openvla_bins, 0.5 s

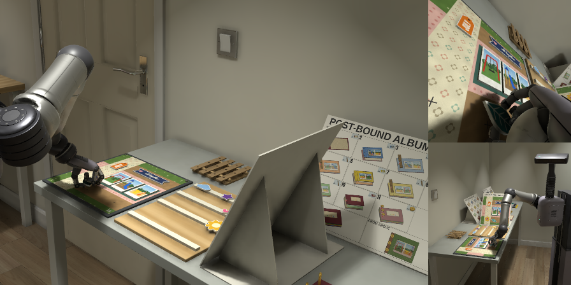R -366 134 1590, 1 95 32, 97 -9 24, 9, tips 13 24 89, 17 54 91, 6 38 53, -8 36 47. Base. Camera 1509, 3 -94 -35

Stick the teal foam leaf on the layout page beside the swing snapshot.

133 128 130 128 128 128 77 128 119 129 126 133 129 128 127 134 128 127 134 128 128 128
